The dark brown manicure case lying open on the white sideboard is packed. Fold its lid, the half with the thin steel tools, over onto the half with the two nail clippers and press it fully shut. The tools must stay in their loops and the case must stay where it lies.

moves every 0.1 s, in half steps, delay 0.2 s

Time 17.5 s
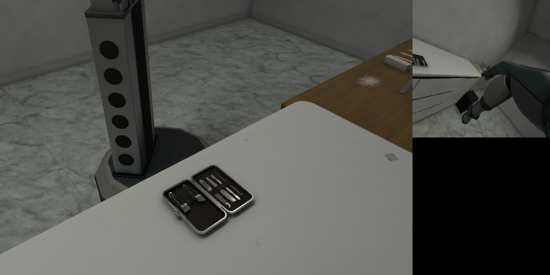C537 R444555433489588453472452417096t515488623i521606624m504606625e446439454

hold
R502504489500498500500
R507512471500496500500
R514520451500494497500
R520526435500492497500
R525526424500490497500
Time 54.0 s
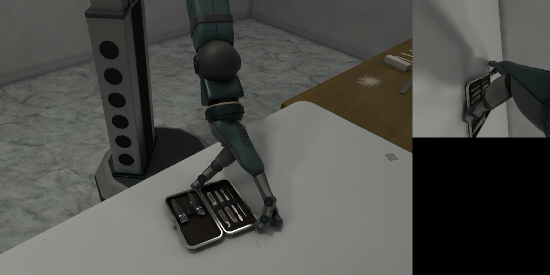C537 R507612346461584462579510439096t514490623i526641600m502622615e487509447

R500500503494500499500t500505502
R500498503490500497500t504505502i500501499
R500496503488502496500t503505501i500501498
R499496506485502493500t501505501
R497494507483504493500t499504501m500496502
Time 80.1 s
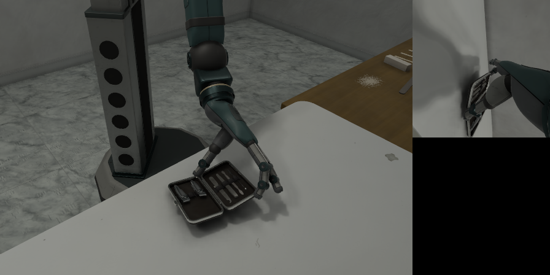C537 R507608354468575442578486439096t515493624i527644596m503624615e488496446

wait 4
R500498500
R500498500500500500500
R500498500501500502500
R500498500
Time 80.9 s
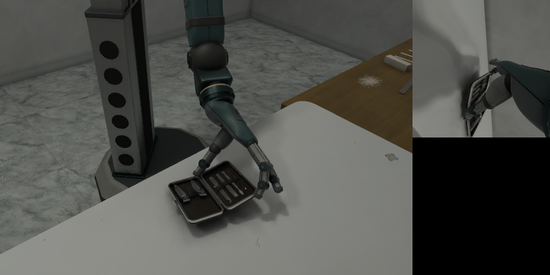C537 R507608354468575442578486439096t515493624i527644596m503624615e488496446

hold
hold
hold
hold
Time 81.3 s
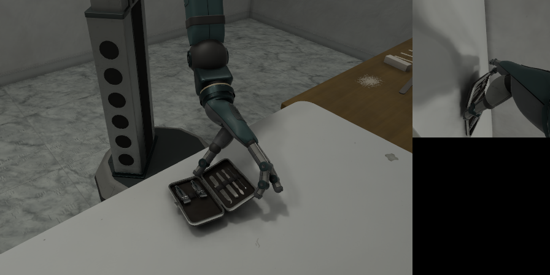C537 R507608354467575442578487439096t516494624i527644596m503624615e488495446

hold
R500500500503500500500t504503501
R502500499506500501500
R500500497506500501500
R500502500506500501500t503503501
R500502500506500501500
R500502500506500501500
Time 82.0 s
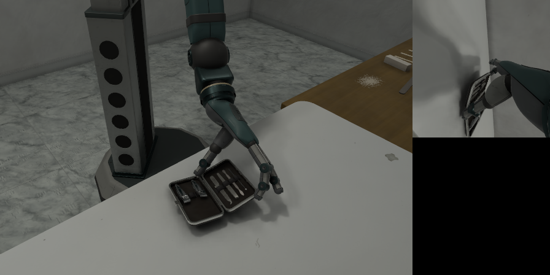C537 R507608354467577445578490438096t518493624i527644596m503624615e488495446

R502502499506500501500
R502502499504500499500
hold
hold
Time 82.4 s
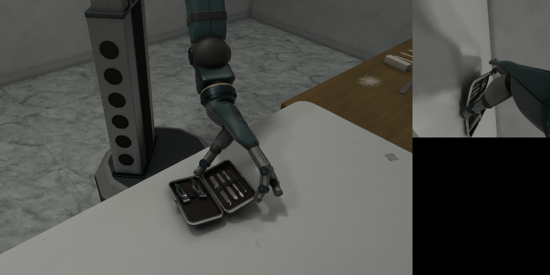C537 R507609354466578448578493438096t519494624i527644596m503624615e488495446

R500500500503500500500t501503501
R500498500
R500498500503500500500
R501498502503500500500t500503501
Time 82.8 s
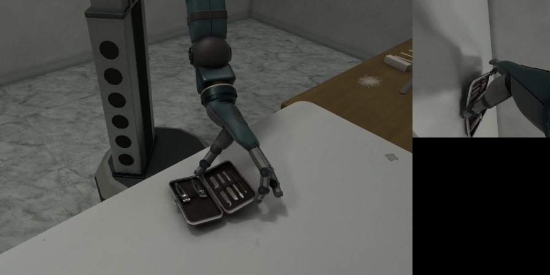C537 R507609354466579449578494438096t519494624i527644596m503624615e488495446

Rt499503501
Rt500503500
hold
hold
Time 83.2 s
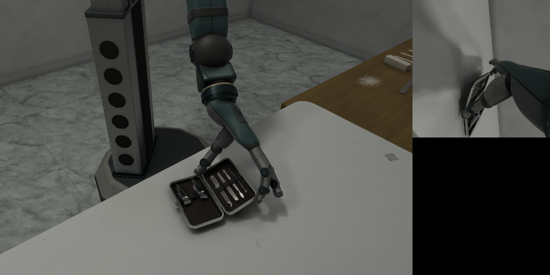C537 R507608354465580451578496438096t518494625i527644596m503624615e488494446

hold
hold
Rt505502501i499499502
Ri497499502
Ri497497504
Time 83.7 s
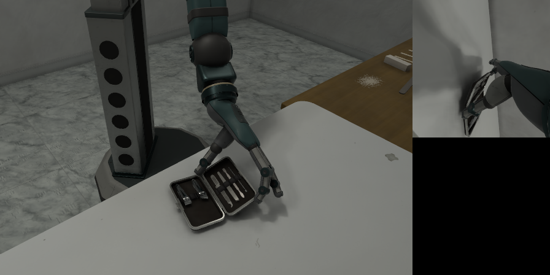C537 R507608354465580451578496438096t519494624i527644597m503624615e488494446

R500500500t504503500i499497503
Rt502503500i502497504
Rt499503501i502497504
Rt498503501i501497503m501497501
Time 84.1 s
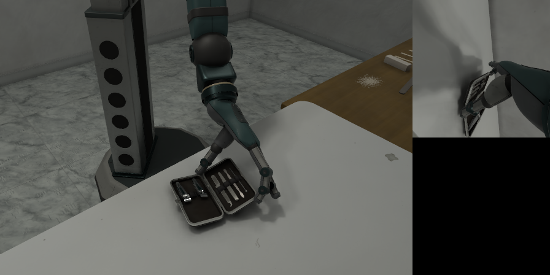C537 R507608354465580451578496438096t523494624i525639602m503624615e488494446

Rt500503501i500497503
Ri500497503m501498501
Ri500496503
Rt500503501i500496503
hold
